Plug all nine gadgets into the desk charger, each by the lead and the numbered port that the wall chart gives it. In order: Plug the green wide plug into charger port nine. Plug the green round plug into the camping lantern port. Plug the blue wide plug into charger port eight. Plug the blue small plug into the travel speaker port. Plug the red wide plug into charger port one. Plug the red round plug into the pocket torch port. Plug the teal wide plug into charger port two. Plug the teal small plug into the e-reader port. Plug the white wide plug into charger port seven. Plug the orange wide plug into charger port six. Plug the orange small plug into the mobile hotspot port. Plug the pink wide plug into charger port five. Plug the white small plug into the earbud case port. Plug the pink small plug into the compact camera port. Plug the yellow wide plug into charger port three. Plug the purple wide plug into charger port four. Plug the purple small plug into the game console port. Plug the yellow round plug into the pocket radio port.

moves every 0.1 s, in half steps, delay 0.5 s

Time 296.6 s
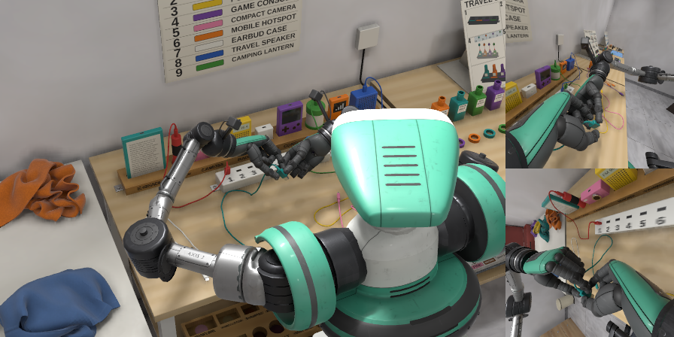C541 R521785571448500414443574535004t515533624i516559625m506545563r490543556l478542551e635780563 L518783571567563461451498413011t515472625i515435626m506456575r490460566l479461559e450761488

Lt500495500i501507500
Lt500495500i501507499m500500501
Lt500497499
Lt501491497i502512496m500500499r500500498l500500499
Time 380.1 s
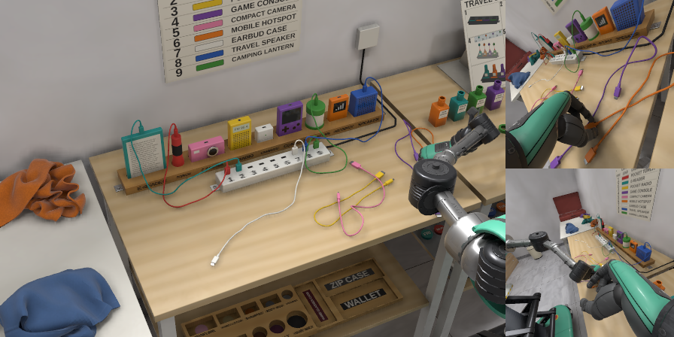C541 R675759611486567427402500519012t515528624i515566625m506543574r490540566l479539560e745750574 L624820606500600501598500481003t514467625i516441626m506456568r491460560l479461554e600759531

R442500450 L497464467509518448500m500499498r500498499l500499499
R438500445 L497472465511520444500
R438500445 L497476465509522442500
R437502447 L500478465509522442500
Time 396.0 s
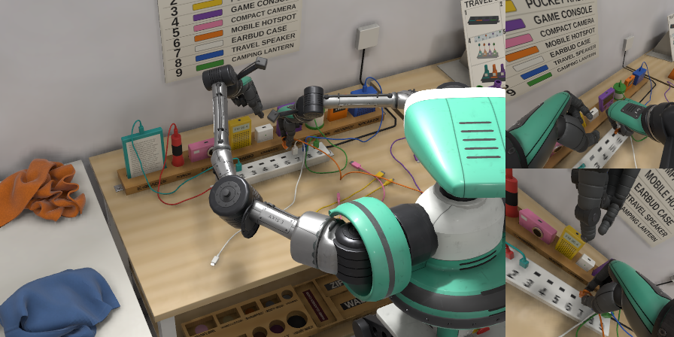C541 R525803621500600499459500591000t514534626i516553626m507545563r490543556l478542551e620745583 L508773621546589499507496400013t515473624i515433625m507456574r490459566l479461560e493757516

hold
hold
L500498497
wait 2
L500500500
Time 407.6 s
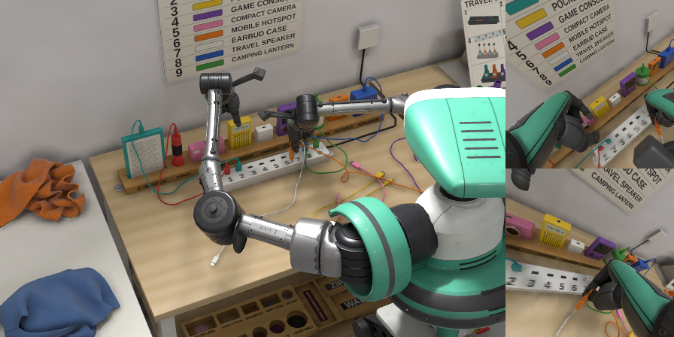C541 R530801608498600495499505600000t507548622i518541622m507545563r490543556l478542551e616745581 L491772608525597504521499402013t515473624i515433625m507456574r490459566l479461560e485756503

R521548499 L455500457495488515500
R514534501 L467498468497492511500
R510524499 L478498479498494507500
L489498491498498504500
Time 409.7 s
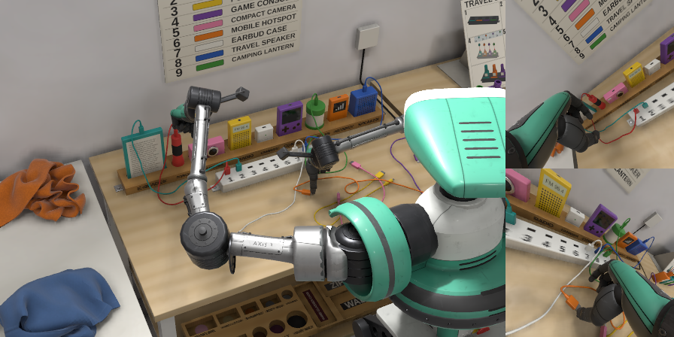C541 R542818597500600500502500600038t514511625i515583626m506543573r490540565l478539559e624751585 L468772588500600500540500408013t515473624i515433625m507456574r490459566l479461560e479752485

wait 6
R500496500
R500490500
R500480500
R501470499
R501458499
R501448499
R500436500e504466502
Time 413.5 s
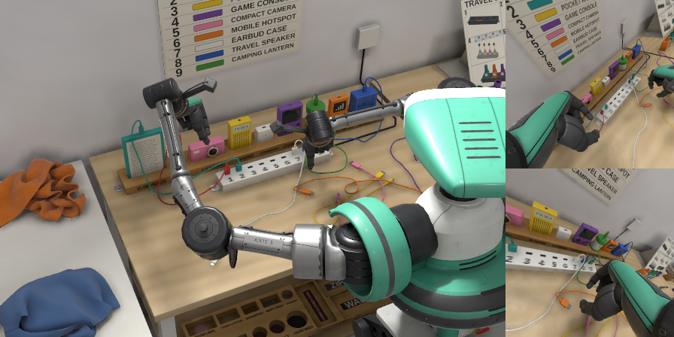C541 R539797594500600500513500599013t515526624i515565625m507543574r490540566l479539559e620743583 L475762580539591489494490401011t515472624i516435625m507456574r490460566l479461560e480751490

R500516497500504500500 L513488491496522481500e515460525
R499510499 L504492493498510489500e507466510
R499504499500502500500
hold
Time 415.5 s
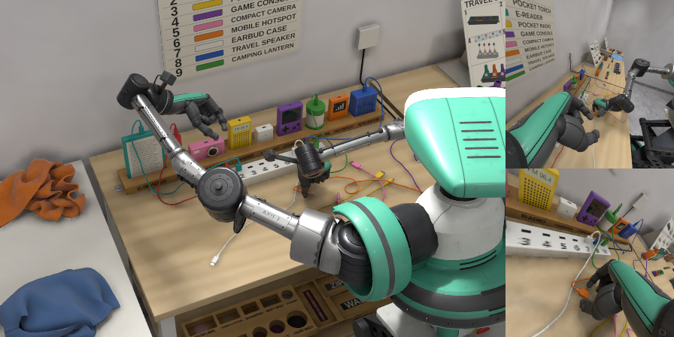C541 R538821591500600499527501596014t515527625i515567626m507543575r490540566l478539560e614755580 L483753572564567462449500414011t515472624i516435625m507456574r490460566l479461560e486743507

R500502500t500506500i500495500
R500500500
Ri500494500
Rt500505500i500493500
R501500499t500505500i501493500
Rt500505500i501492500
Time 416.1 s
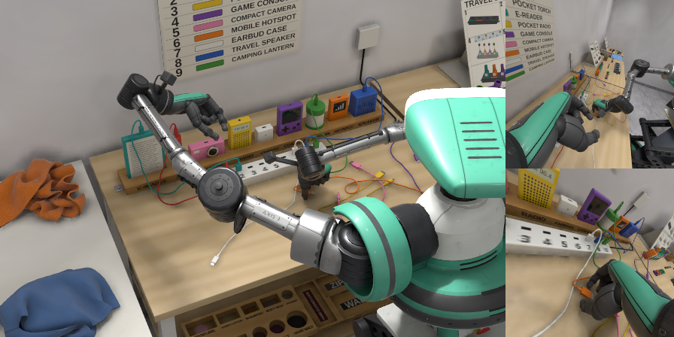C541 R538822591500600499527501596014t515527625i515567625m507543575r490540566l478539560e614755580 L483753572564567462449500414011t515472624i516435625m507456574r490460566l479461560e486743507

Rt500504499i501494498m500500499l501500499
Rt501508497i502490496m500500497r500500498l501500498
Rt501513495i502486494r500500497l501500497
Ri502488496m500500497r500500497
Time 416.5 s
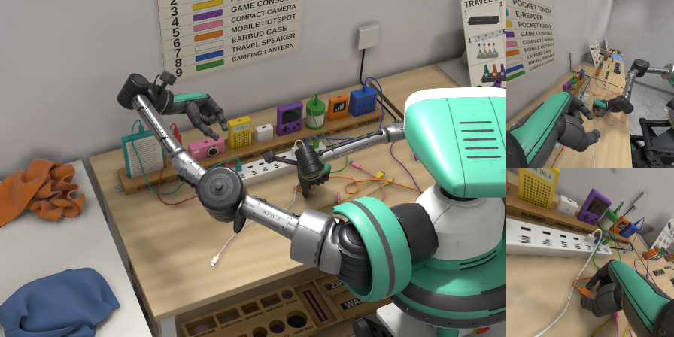C541 R538822592500600499527501596006t515533625i515563626m507543575r490540566l478539560e614755580 L483753572564567462449500414011t515472624i516435625m507456574r490460566l479461560e486743507

Rt502512496m500500497r500500497l501500497
R500498500m500500497r500500497
R500496500m500500497r500500497l500500498
R500488500t501512496m500500497r500500497l500500498
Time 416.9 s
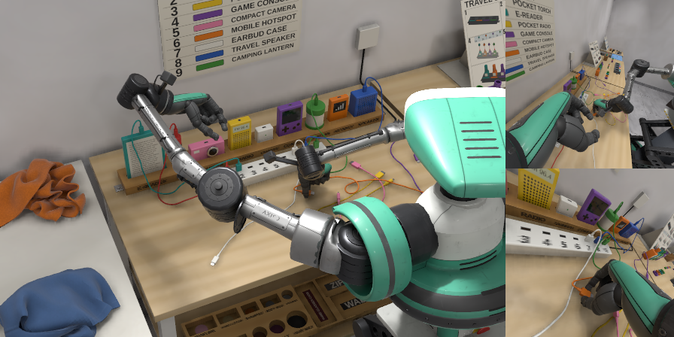C541 R539822591500600499527501596004t515533625i516560626m507543573r490540565l479539559e614755580 L483753572564567462449500414011t515472624i516435625m507456574r490460566l479461560e486743507

R500474500
R501460499m500500497r500501497l500501498e505476506 L506500500
R504446499497500503500e512470510 L515500502
R506440500491498508500m500500497l500501498e526472517 L534504504
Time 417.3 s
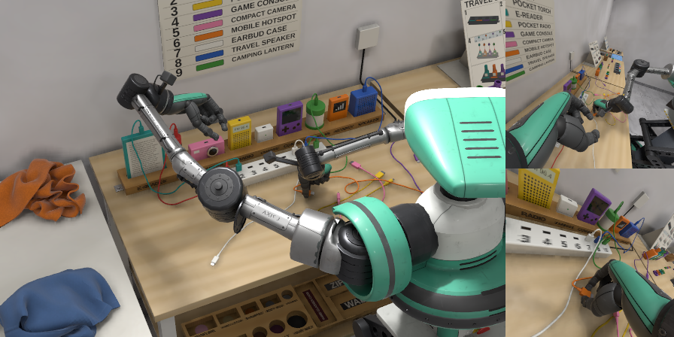C541 R539822591500600499527501596003t515534624i516560626m507544569r490540561l479539555e614755580 L483753572564567462449500414011t515472624i516435625m507456574r490460566l479461560e486743507

R511440500482494516500e549478526 L556504508
R518450502474492525500m500501498r500501499l500501499e571488532 L577508510
R525460501468490533500 L594510513
R530468502462488538500 L604510515
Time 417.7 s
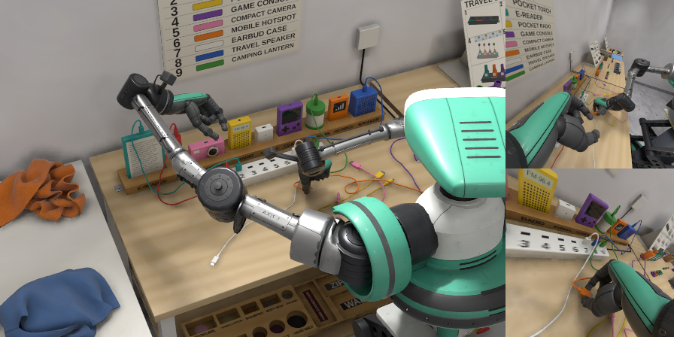C541 R539818591500600499527501596003t515534624i516560626m507544566r490540558l479540553e615753580 L483753573564567462449500414011t515472624i516435625m507456574r490460566l479461560e486743507

R531474501460486540500r499502499l500501500 L607512515e492518477
R530474502459486541500 L607510515501500499500e495510486
R528476501458486539500 L607512515
R527478500456486541500 L607512515
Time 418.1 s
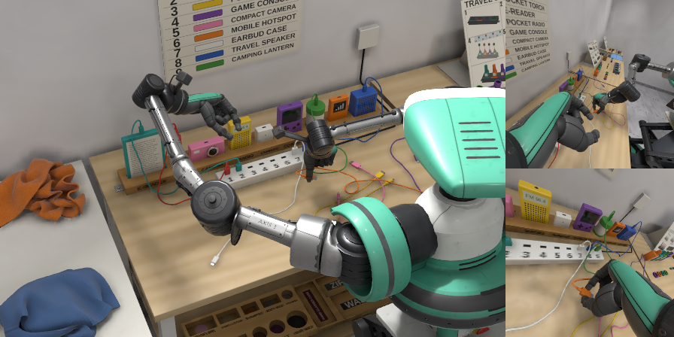C541 R540806591490599488523514596003t515534624i516560626m507544563r490541557l478541551e624748585 L493754574563567462449500414011t515472624i516435625m507456574r490460566l479461560e483747501

R527478500457486542500 L604512515
R527478500457486542500 L596516515
R525480501457486542500e564540481 L582522514
R524480499457486542500 L565532514
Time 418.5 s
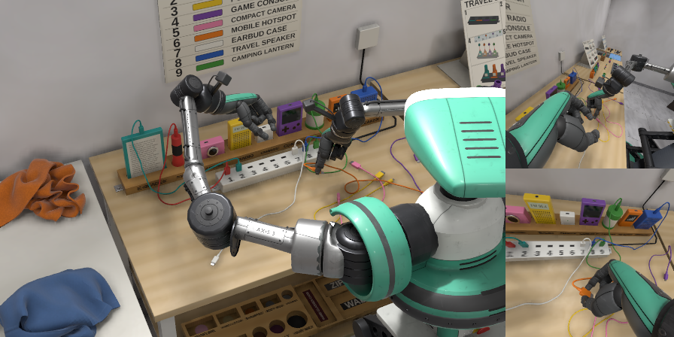C541 R545800590466586461507543590004t515534624i516560626m507545563r490543556l478542551e645753590 L514756577563567461448500414011t515472624i516435625m507456574r490460566l479461560e482751496

R523480498459486541500 L546540514
R523482495459486538500 L534544513
R520484498463488534500 L524540511e503510506
R516486499471490530500 L517532506
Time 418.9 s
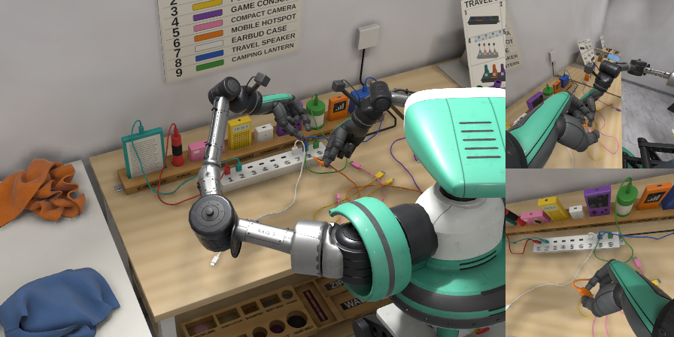C541 R550794589450558436483566573004t515534624i516560626m507545563r489543556l478542551e662762588 L535759580563567461448500414011t515472624i516435625m507456574r490460566l479461560e482754498

R511490498479494522500 L510524505
R506494497487496512500 L507514502
R503498497494498505500
hold
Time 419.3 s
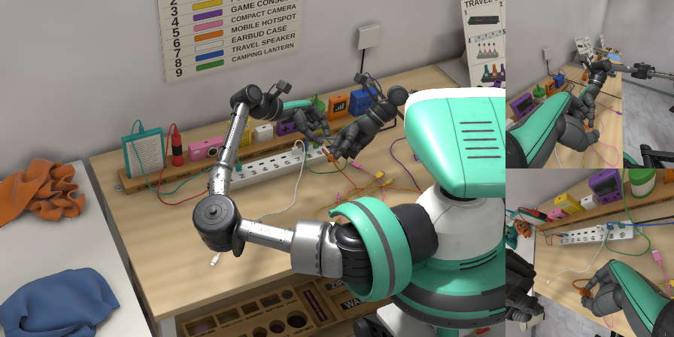C541 R554788588446522419457575550004t515534624i516560626m507545563r489543556l478542551e671771584 L546767583564567461448500414011t515472624i516435625m507456574r490460566l479461560e484757501

L500500500
hold
hold
L506500503499500501500
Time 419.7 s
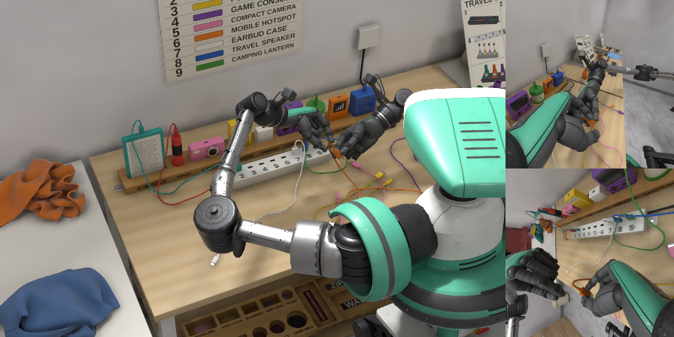C541 R557785588448501415443574536004t515534624i516560626m507545563r489543556l478542551e672777581 L548772584564567462448500414011t515472624i516435625m507456574r490460566l479461560e484759502

R500498500 L511502506497498503500
L521506511494498503500
L526508514494496503500
L525514515494496503500
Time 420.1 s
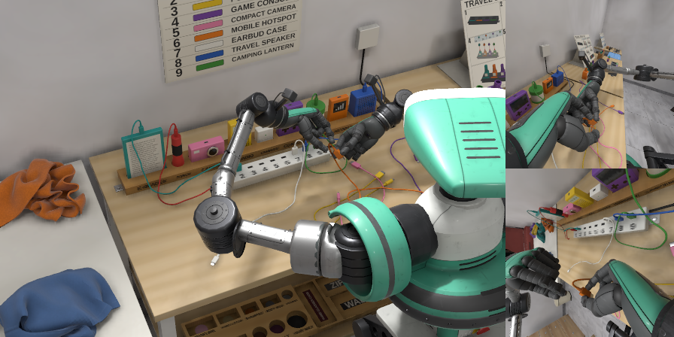C541 R557785588448500414442574535004t515534624i516560626m507545563r489543556l478542551e672777581 L549772584564567462449500414011t515472624i516435625m507456574r490460566l479461560e484759502

L519520515494496503500
L510526510
L504528504
L501526499
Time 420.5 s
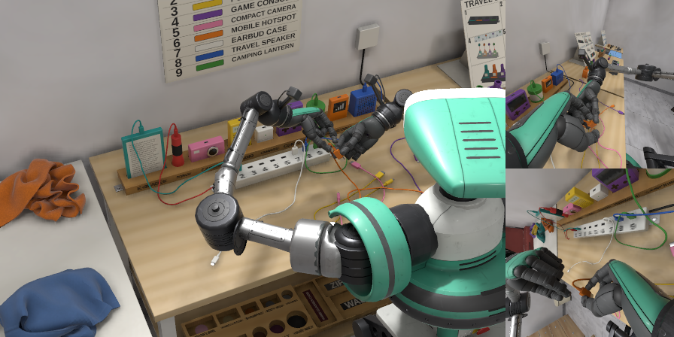C541 R557785588448500414443574535004t515534624i516560626m507545563r489543556l478542551e672777581 L551773585563567460449497414011t515472624i516435625m507456574r490460566l479461560e485759503

L503520494
L504514496
L504508496
L503504497499500501500
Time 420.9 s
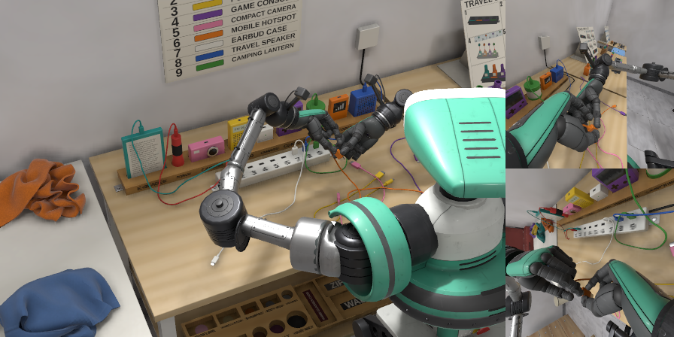C541 R557785588448500414443574535004t515534624i516560626m507545563r489543556l478542551e672777581 L555778588563566459451493413011t515472624i516435625m507456574r490460566l479461560e487760507

L501502499
Lm499500501
hold
hold
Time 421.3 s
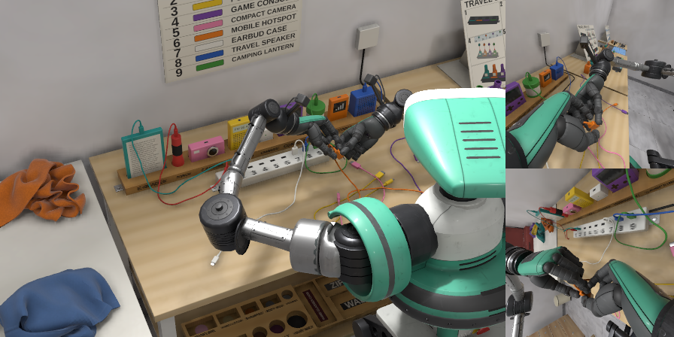C541 R557785588448500414443574535004t515534624i516560626m507545563r489543556l478542551e672777581 L555782588563566460452494413011t515472624i516435625m507457574r490460566l479461560e487761506

hold
Lm500500501
hold
hold
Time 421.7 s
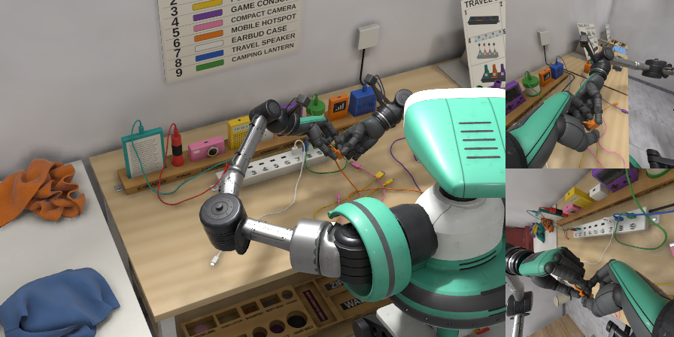C541 R557785588448500414443574535004t515534624i516560626m507545563r489543556l478542551e672777581 L555782587563566459452493413011t515472624i516435625m506457574r490460566l479461560e487762506

L501500499504498502500
L501500499508494503500t500496500i500504500
L501500499508496503500
Li500504500
L500500500t500497500i500504500
Lt499497500i500504500
Lt499497500i500504500
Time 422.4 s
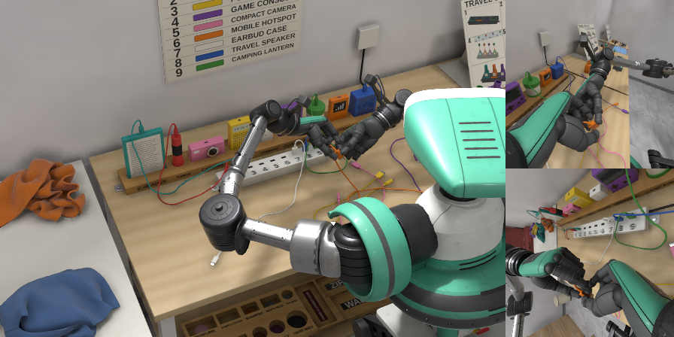C541 R557785588448500414443574535004t514534624i516560626m507545563r489543556l478542551e672777581 L555782587563567461452494412011t515472624i516435625m506457574r490460566l479461560e487761506

Lt500497500i501504500
Lt500497500i500502500
Lt501500500i500501500
Lt501496499i501506498m500500499r500500499l500500499
